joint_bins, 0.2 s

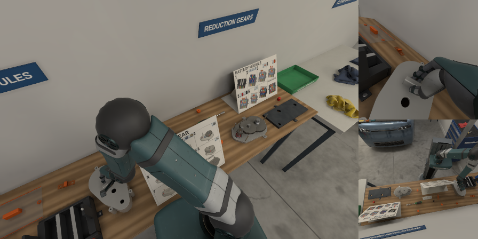R joints -49 42 126 -30 26, 365 394 80, -12 26 -96, 88 48 2, 10, tips 17 31 124, 27 55 125, 10 56 125. Torso joints 765. Base. Head -17 50. Camera 14 151 852, 62 -19 -76, -29 -96 0

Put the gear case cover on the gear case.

128 127 129 128 128 0 128 128 128 128 128 128 128 128 128 128 128 128 128 128 128
